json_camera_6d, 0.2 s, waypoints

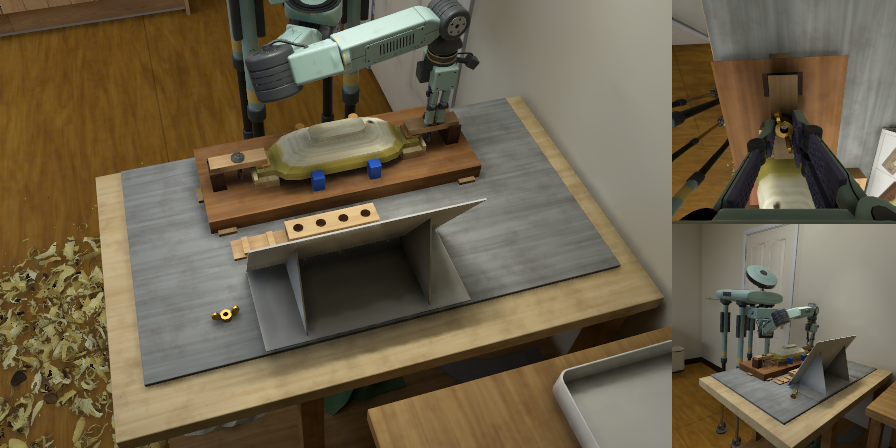R 219 -255 1475, -1 63 78, 23 76 -61, 20. Base. Camera 1120, 1 -63 -78
{"arm": {"position": [0.219, -0.255, 1.475], "rotation": [0.973, -0.175, 0.151, 0.231, 0.758, -0.610], "gripper": 0.020}, "base": [0.000, 0.000, 0.000]}

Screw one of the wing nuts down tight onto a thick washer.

{"arm": {"position": [0.219, -0.256, 1.475], "rotation": [0.950, 0.245, -0.192, -0.311, 0.738, -0.599], "gripper": 0.010}, "base": [0.000, 0.000, 0.000]}
